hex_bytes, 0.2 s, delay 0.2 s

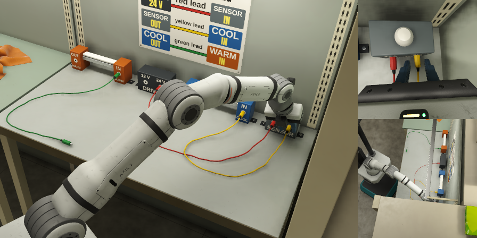R 397 859 1073, 36 89 29, 88 -22 -43, 32. Camera 917, 2 61 79, 100 -4 0

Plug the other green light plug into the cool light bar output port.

75B6A96F77AD7D68D3B4D
